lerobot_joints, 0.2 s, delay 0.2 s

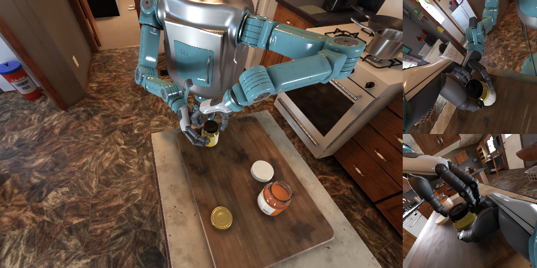R joints 43 -3 -59 93 21 -38 86, 443 242 64, -16 93 -34, 99 17 0, 52, tips 15 14 124, 21 80 125, 4 81 125. L joints 118 69 -108 111 119 -58 -41, 441 245 109, 0 1 -100, -26 97 1, 64, tips 15 -7 124, 21 -86 126, 4 -86 125. Torso joints 286. Camera 818 404 576, -55 -28 -79, -48 88 2
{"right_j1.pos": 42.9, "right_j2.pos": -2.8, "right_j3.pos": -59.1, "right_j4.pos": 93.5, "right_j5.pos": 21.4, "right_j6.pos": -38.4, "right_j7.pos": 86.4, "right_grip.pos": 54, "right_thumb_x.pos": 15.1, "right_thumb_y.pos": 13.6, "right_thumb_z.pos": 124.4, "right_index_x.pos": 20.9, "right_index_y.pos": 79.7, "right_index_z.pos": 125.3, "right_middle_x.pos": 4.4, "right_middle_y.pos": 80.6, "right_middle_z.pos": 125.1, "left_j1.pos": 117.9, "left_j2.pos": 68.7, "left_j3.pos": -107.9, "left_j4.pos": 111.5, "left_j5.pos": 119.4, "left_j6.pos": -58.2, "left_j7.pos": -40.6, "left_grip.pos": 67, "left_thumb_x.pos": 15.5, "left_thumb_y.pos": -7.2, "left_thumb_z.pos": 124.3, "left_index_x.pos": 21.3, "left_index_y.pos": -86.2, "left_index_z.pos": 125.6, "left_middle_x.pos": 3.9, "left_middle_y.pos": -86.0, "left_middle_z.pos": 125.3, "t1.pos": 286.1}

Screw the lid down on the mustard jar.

{"right_j1.pos": 42.8, "right_j2.pos": -2.8, "right_j3.pos": -59.1, "right_j4.pos": 93.6, "right_j5.pos": 21.2, "right_j6.pos": -38.5, "right_j7.pos": 86.4, "right_grip.pos": 38, "right_thumb_x.pos": 17.2, "right_thumb_y.pos": 51.5, "right_thumb_z.pos": 113.5, "right_index_x.pos": 20.1, "right_index_y.pos": 55.3, "right_index_z.pos": 120.1, "right_middle_x.pos": 4.2, "right_middle_y.pos": 66.4, "right_middle_z.pos": 122.0, "left_j1.pos": 119.4, "left_j2.pos": 71.1, "left_j3.pos": -108.9, "left_j4.pos": 115.8, "left_j5.pos": 113.2, "left_j6.pos": -54.2, "left_j7.pos": -28.2, "left_grip.pos": 67, "left_thumb_x.pos": 16.1, "left_thumb_y.pos": -7.0, "left_thumb_z.pos": 124.3, "left_index_x.pos": 21.3, "left_index_y.pos": -87.1, "left_index_z.pos": 125.5, "left_middle_x.pos": 4.0, "left_middle_y.pos": -86.5, "left_middle_z.pos": 125.3, "t1.pos": 286.0}
